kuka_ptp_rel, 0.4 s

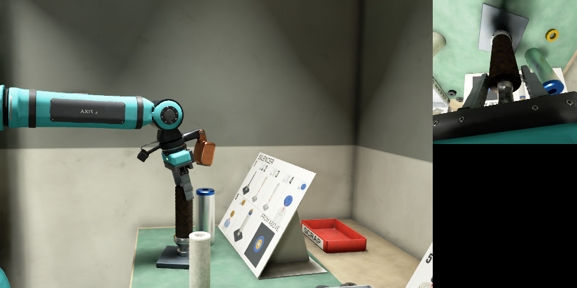R joints -15 -21 114 0 72 0, 486 112 1012, 25 6 -97, -25 97 0, 57. Camera 396 -983 1268, 16 98 -11, 99 -16 1

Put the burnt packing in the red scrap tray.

PTP_REL {A1 0.06, A2 -0.16, A3 0.17, A4 0.05, A5 -0.42, A6 -0.07}
GRIP(38.3)
